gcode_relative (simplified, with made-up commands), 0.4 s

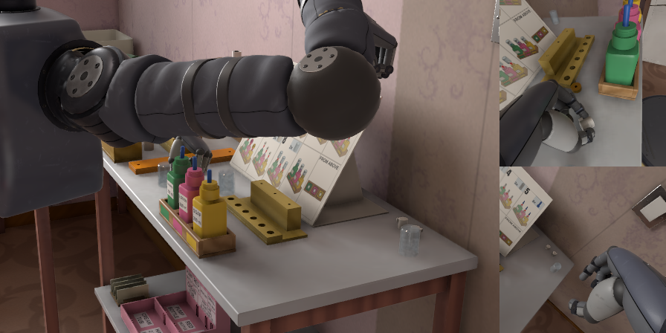R 437 -330 1144, 0 0 -100, 100 -9 0, 20, tips 15 22 125, 15 71 126, 6 44 74, -10 40 66, -22 39 60. L 465 144 845, -43 -12 -89, -31 95 3, 7, tips 15 -30 124, 16 -60 125, 7 -44 68, -10 -41 61, -21 -41 55. Base. Camera -430 -1013 1413, 65 68 -34, 73 -68 1

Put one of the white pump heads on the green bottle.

T2 G91 G1 X-3.9 Y-0.9 Z3.5 A5.1 B-26.7 C-4.5 S0.0
